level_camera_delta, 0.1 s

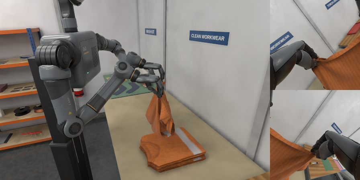R 100 340 765, 41 91 -8, 89 -42 -18, 0, tips 12 43 122, 23 44 123, 6 54 128, -13 48 121. L 137 340 974, 41 91 -9, -89 41 17, 0, tips 16 -39 124, 24 -53 124, 6 -52 126, -13 -48 121. Base. Camera 791, -2 38 92, 100 6 0

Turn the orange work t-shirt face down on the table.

R500500500500500500500t510532481i498482489m500482490r500500500 L500500500t507460478i498522489m500515491r499499500
